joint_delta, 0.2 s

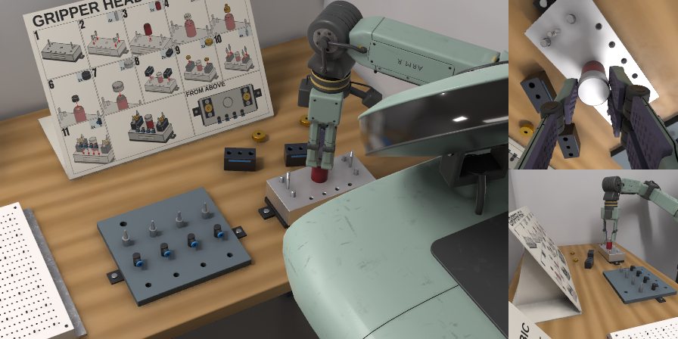R joints 83 114 -79 114 -64 90 163, 620 -147 109, 0 0 -100, -77 64 0, 30. Torso joints 618. Base. Camera -271 483 1070, 64 -36 -68, -47 -88 3

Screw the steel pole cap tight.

R500500500500500500500510 B500500500
